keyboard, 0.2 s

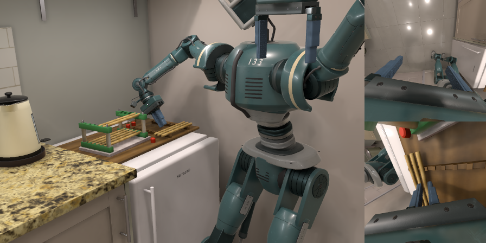R -110 478 1693, 47 81 -35, -65 59 48, 15. L 192 81 741, 0 100 0, -56 0 83, 110. Base. Camera 535, -1 27 96, 100 4 0

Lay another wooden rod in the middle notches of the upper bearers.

R> d9 f6 w5
